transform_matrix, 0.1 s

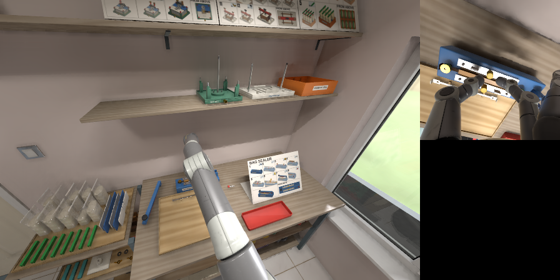R 801 25 123, 0 0 -100, 31 -95 0, 24, tips 0 -24 176, 30 125 156, 0 23 178, -30 125 157. Base. Camera 26 131 886, 81 -25 -53, -29 -96 0
matrix: 0.952 0.305 -0.001 0.801 0.305 -0.952 0.001 0.025 0.000 -0.001 -1.000 0.123; gripper: 0.024; thumb: 0.000 -0.024 0.176; index: 0.030 0.125 0.156; middle: 0.000 0.023 0.178; ring: -0.030 0.125 0.157
base: 0.000 0.000 0.000

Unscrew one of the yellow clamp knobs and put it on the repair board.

matrix: 0.952 0.305 -0.001 0.801 0.305 -0.952 0.001 0.024 0.000 -0.001 -1.000 0.121; ring: -0.030 0.126 0.157
